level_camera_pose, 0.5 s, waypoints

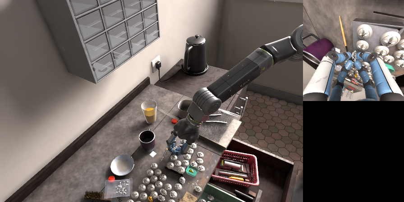R 23 691 474, -47 87 -13, 31 2 -95, 15, tips 0 -18 147, 16 1 146, 0 13 145, -13 0 145. Camera 1515, -7 66 75, 99 10 0
R506673369453587487531502405015t500500500i500500500m500500500r500500500

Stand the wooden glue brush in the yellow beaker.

R506673369453587487531502405023t500498500i504499500m500506501r496500501
